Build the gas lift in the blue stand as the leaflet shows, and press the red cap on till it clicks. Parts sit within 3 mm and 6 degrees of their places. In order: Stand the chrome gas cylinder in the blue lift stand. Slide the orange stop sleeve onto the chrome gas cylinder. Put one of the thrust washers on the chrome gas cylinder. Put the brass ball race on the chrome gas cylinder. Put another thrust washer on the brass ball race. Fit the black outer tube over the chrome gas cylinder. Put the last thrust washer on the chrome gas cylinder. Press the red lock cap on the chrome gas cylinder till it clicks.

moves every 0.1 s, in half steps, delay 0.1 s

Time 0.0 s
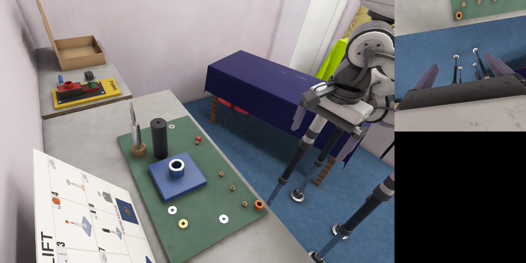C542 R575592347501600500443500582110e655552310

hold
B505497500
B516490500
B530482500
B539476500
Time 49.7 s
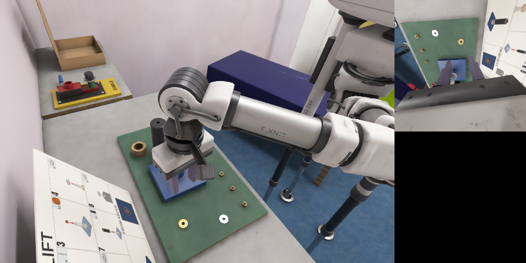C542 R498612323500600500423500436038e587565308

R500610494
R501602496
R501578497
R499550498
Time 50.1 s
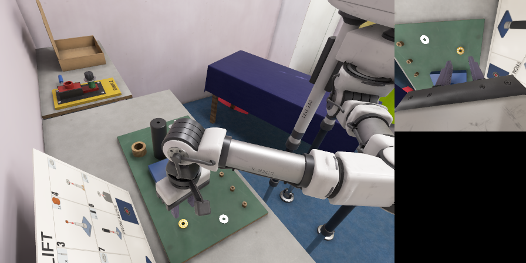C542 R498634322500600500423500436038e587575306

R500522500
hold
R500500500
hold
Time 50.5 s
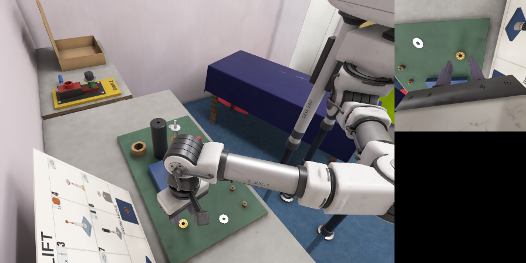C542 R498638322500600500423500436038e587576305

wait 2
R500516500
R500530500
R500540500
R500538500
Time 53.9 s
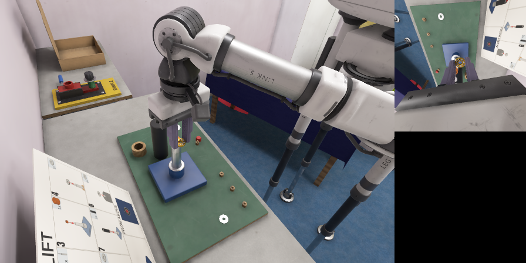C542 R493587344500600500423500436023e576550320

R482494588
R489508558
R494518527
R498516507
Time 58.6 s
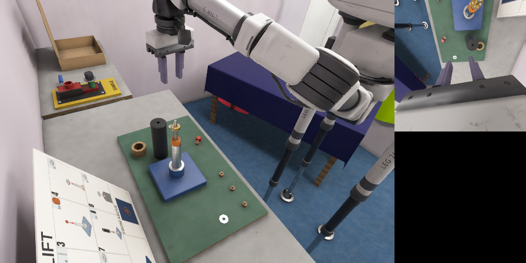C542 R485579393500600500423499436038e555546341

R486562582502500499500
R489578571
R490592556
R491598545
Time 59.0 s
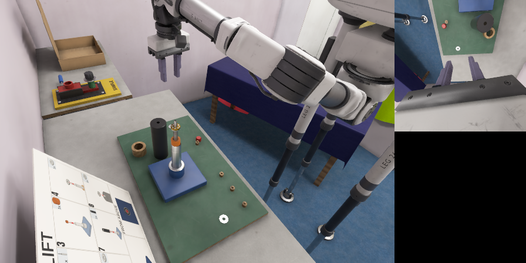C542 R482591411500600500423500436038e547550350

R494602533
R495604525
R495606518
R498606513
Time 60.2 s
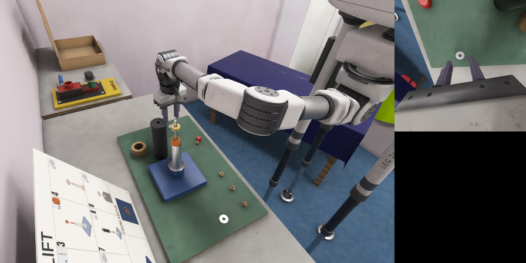C542 R481639420500600500423500436038e538572350

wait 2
R500516500
R500532500
R500542500
R500538500
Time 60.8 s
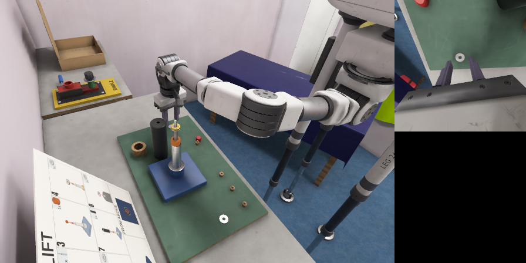C542 R480644420500600500423500436038e537574350

R502530499
R500522500
hold
R500504500
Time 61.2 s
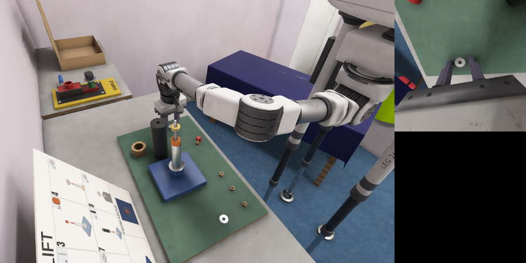C542 R481648420500600500423500436038e537576350

R500504500500500500462
hold
hold
hold
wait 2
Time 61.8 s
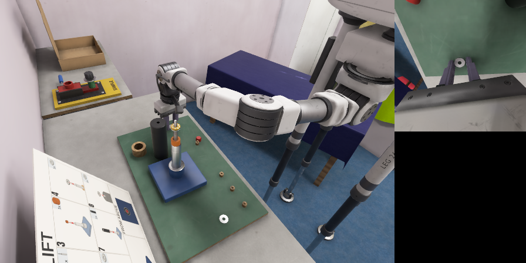C542 R480648420499600500423499436024e537576350

hold
hold
R503482501
R503458501
R501424496
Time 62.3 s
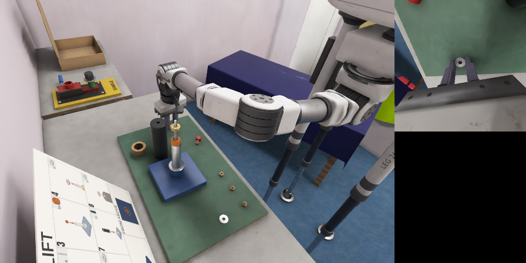C542 R481646420500600500423500436023e537574350

R501402491
R503388482
R506388473
R506392460
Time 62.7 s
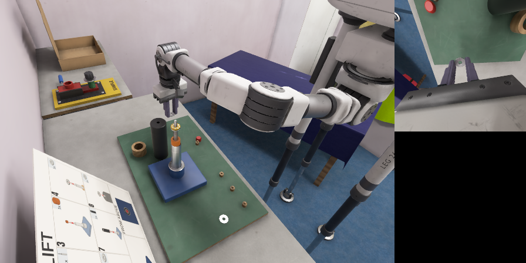C542 R481626418499600500423500436023e541564348

R509398449
R511406436
R512414425
R513426414
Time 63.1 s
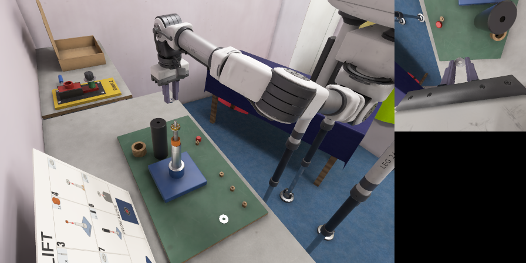C542 R483605407499600500423500436023e549555342

R514438405
R516448398
R517456394
R518462391
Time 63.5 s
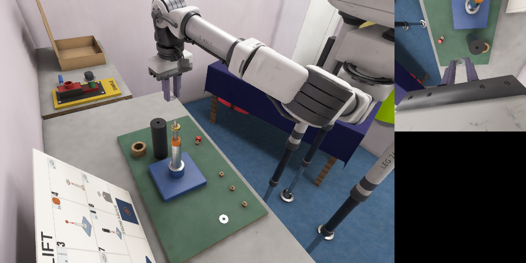C542 R485594390500600501423500436023e556552335

R518466391
R516474398
R513486414
R508502445
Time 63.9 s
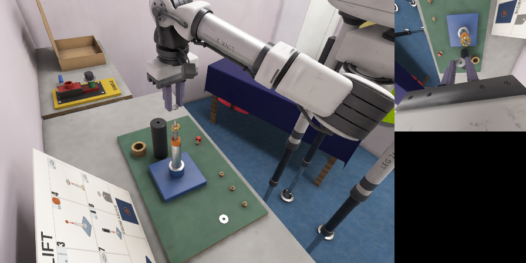C542 R489586365500600501423500436023e568551325

R504514473
R499512492
R499506498
hold
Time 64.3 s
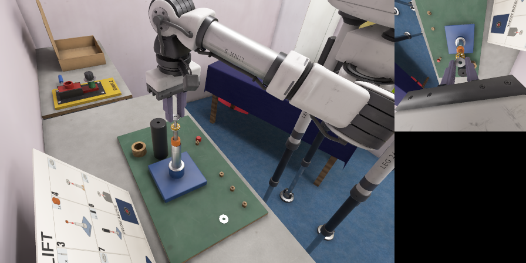C542 R490588360500600500423500436023e570552323

hold
hold
R500506500
R500514500
R500520500
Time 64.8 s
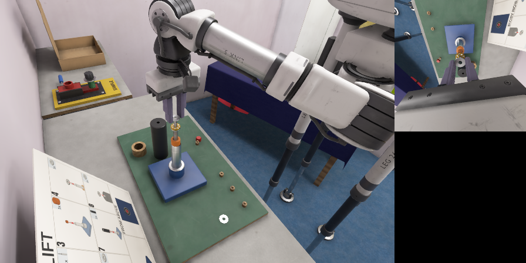C542 R490589360500600500423500436023e570552323

R500524500
R500524500
R500522500
R500512500
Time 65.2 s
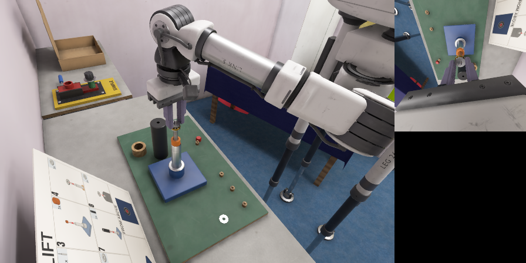C542 R490594360500600500423500436023e570555321

hold
hold
R500502500500500500515
hold
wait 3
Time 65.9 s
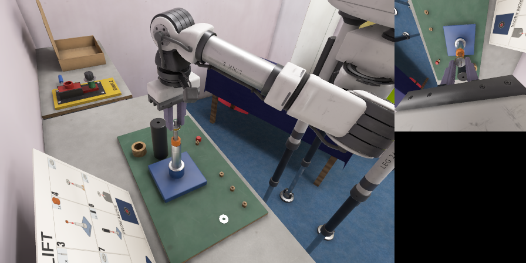C542 R490595360500600500423500436036e570555321

hold
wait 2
R500480500
R499460503500500500530
R494446513
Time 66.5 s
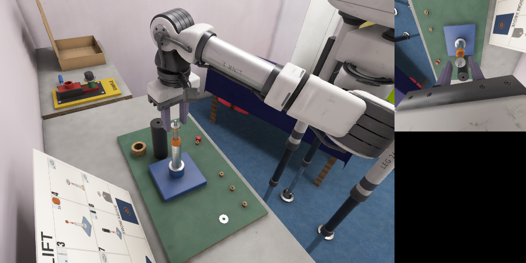C542 R490592360500600500423500436038e570553322

R483448526
R466460551
R454478571
R450504579
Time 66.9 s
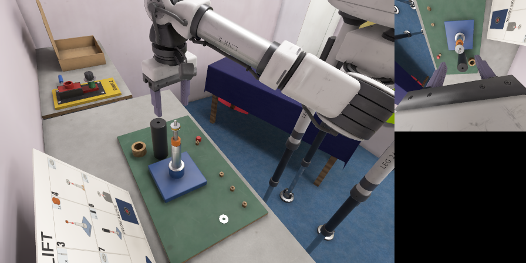C542 R485583367500600500423500436068e562549331

R452526572
R462554558
R472576543
R483590526
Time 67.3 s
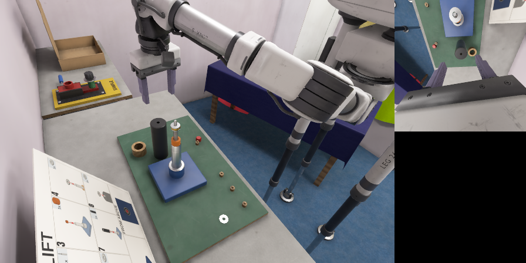C542 R476590381500600500423500436068e553553338

R490586514
R495564506
R499540503
R500518500
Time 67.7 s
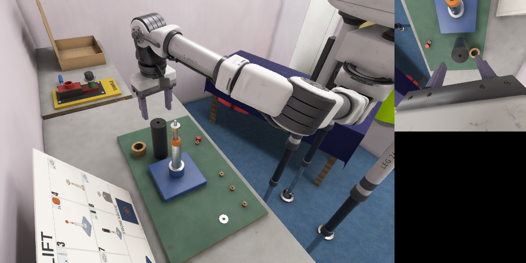C542 R475605384500600500423500436068e551559337

hold
hold
R500500500
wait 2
R500516500
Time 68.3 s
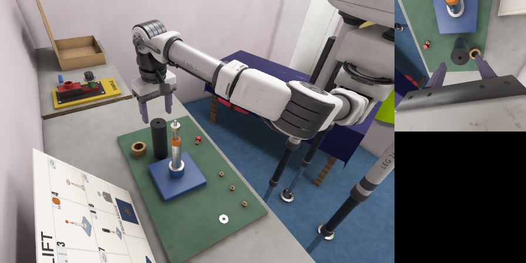C542 R474607384500600500423500436068e551560336

R502532499
R502548499
R500554500
R500552500
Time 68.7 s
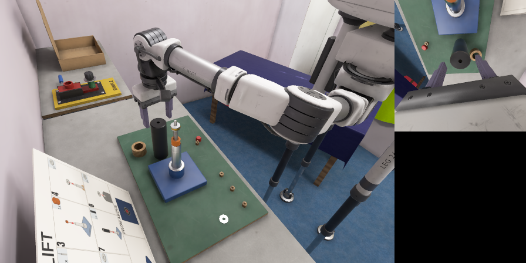C542 R475614384500600500423500436068e550564334

R500542500
R500530500
R500520500
R500510500
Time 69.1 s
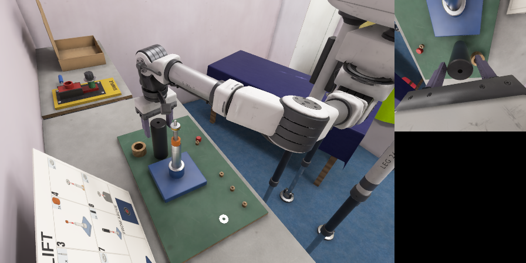C542 R475622384500600500423500436068e550566334

R500504500
hold
R500500500500500500460
R500500500500500500460
R500500500500500500460
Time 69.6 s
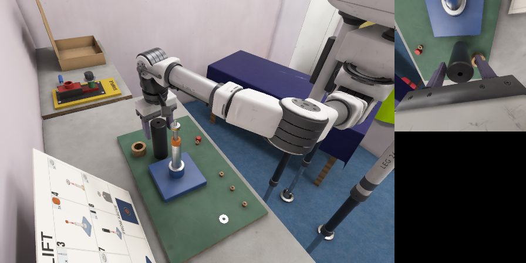C542 R475623384500600500423500436068e550567333

R500500500500500500460
R500500500500500500460
R500500500500500500490
R500500500500500500490
R500500500500500500490
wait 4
R500482500
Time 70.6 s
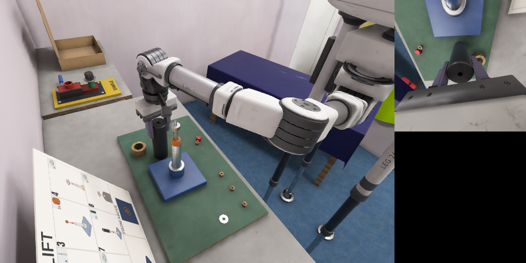C542 R475623384500600500423500436049e550567333

R500460500
R500430500
R502408499
R502396499
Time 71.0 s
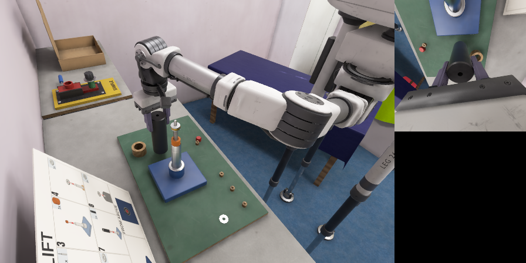C542 R475611384500600500423500436049e551562335

R501392497
R503392495
R505394494
R508394491
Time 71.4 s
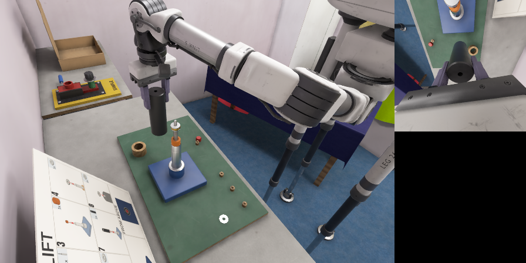C542 R475589383500600500423500436049e552552340

R509394489
R512394484
R514398479
R519408469
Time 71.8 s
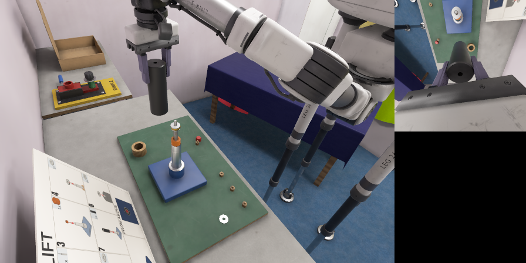C542 R477568380500600500423500436049e554543345

R526422458
R535452445
R541480439
R542506434
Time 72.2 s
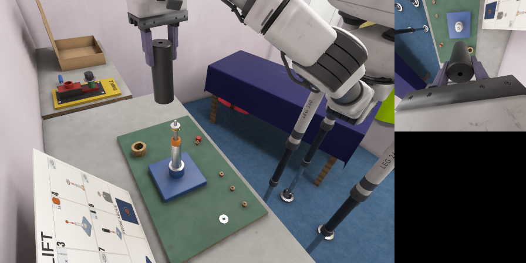C542 R483557371500600500424500436049e558539344

R539518439
R526526458
R513524481
R503516497
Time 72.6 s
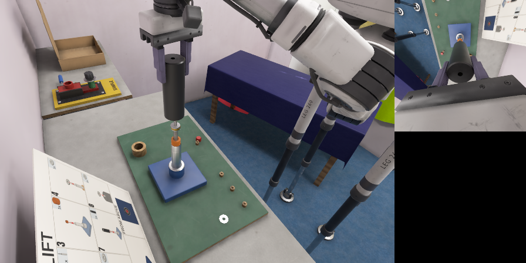C542 R490562360500600500424500436049e567541332

hold
hold
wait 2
R502506499
R503516497
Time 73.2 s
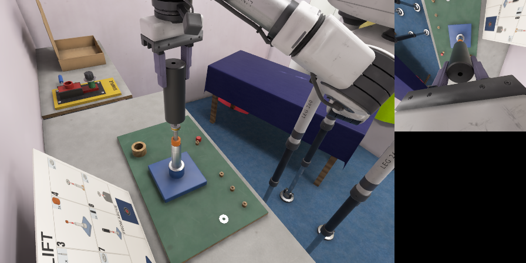C542 R490563360500600500423500436049e568542332

R501530497
R500542500
R500560500
R500574500
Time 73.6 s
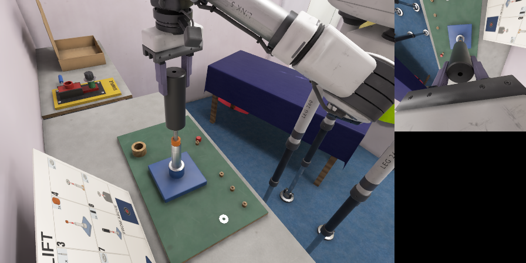C542 R490569360500600500423500436049e568544329

R500582500
R501582502
R500572500
R500560500
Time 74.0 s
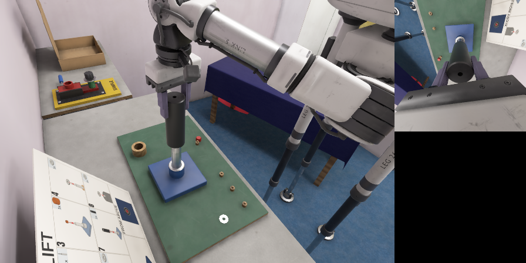C542 R490588360500600500423500436049e570553322

R500550500
R500546500
R500538500
R500532500
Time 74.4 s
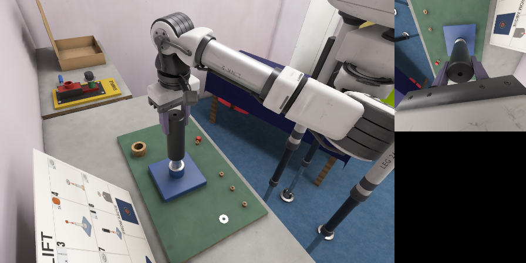C542 R490599360500600500423500436049e570557320

R502524499
R500516500
R500506500
hold
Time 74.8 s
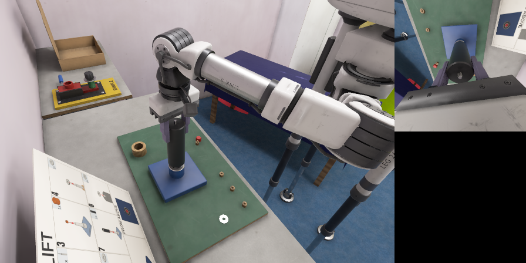C542 R490604360500600500423500436049e570559319

hold
R500502500500500500519
hold
hold
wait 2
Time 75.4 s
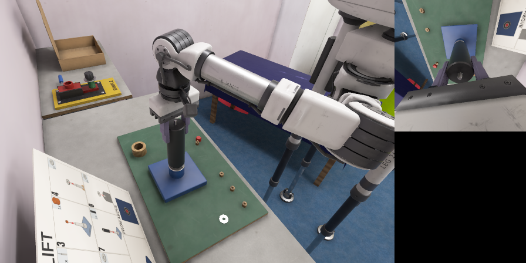C542 R490604360500600500423500436056e570559319

hold
hold
hold
R500478500
R500456500
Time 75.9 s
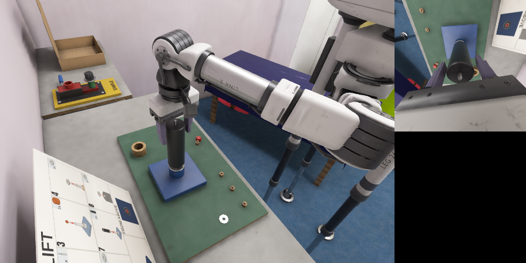C542 R490604360500600500423500436068e570559319

R501434502
R502424499
R506412494
R516408484500502500470
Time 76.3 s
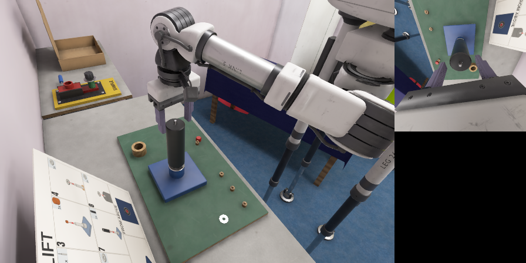C542 R490592360500600500423500436068e570554322

R534414468
R552428452
R566452437
R574474430
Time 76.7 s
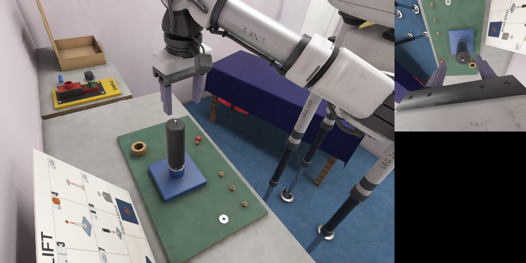C542 R498573353499600500423500436057e579546320

R577496425
R576516428
R566544437
R554568447497498499500
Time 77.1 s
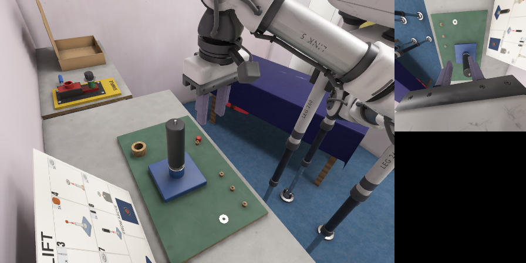C542 R514574338500600501423500436038e596550311

R541588458
R531598467500500500500
R524602476
R517604482
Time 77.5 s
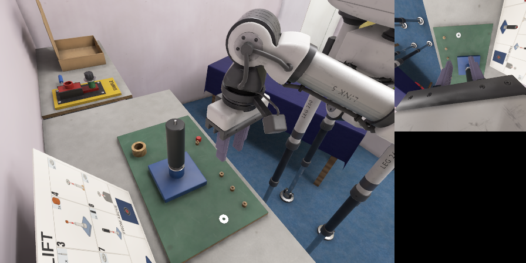C542 R521589330500600500423500436038e604558306

R513606488
R510608491
R508606491
R505606494
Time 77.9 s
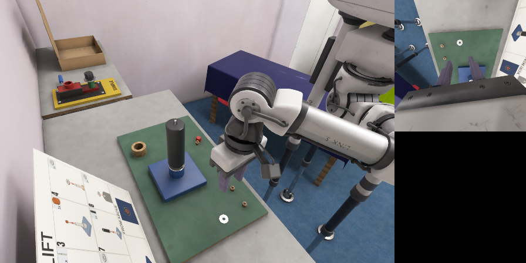C542 R525614327500600500423500436038e611572301

R503602497
R501594497
R501570497
R500544500
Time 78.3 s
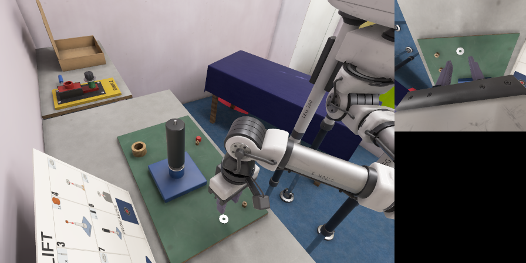C542 R525635326500600500423500436038e612581300

R500520500
R500508500
hold
R500498500500498500500
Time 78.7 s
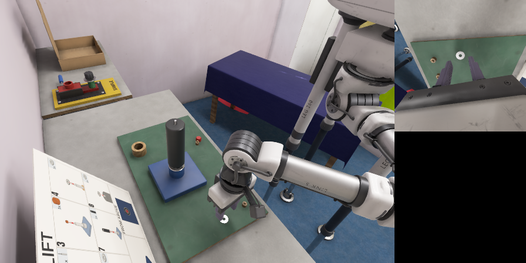C542 R526639326500600500423500436038e612582300

hold
hold
hold
R500516500
R500532500
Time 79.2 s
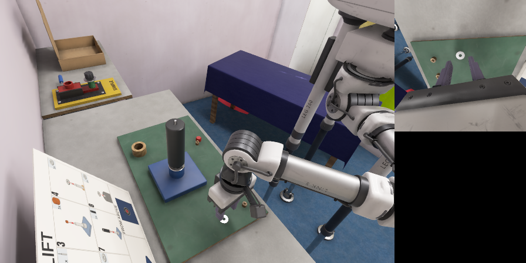C542 R526639326500600500423500436038e612583300

R498542501
R498540501
R500532500
R500520500
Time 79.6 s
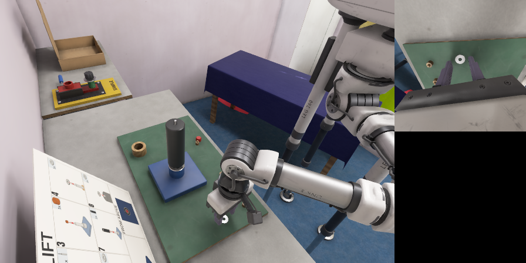C542 R525646326500600500423500436038e612586299

R500510500
hold
hold
R500502500500500500462
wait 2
